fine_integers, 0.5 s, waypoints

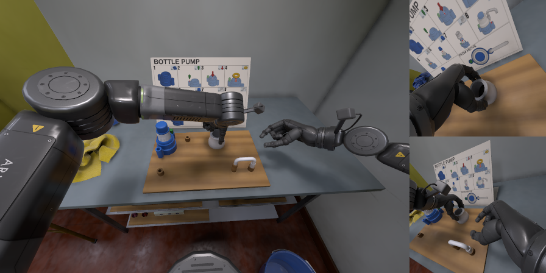R 467 -226 115, 0 82 -57, 100 1 0, 13, tips 15 27 124, 15 67 126, 7 44 74, -10 40 66, -21 39 60. L 553 -78 58, 1 -1 -100, -98 -22 0, 56, tips 15 -10 124, 24 -81 125, 7 -81 126, -10 -40 66, -21 -39 59. Base. Head -3 37. Camera 151 -7 462, 70 -4 -71, -5 -100 0
46708,-22642,11458,-16365,-16451,-8541,1279,1517,2744,12409,1523,6662,12551,662,4383,7434,-978,3991,6643,-2146,3948,5960,55278,-7777,5826,24484,-19633,143,5588,1492,-1008,12445,2368,-8080,12545,655,-8113,12564,-982,-4010,6598,-2098,-3934,5941,0,0,0,-468,6518

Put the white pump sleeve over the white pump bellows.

46706,-22660,11454,-16369,-16452,-8539,1244,1498,2696,12412,1524,6670,12503,657,4398,7441,-991,4010,6585,-2123,3950,5913,55289,-7809,5586,24483,-19631,149,3572,1694,-3936,11897,2272,-6576,12344,556,-6621,12216,-982,-4010,6299,-2098,-3934,5641,-1,5,-1,-492,6514
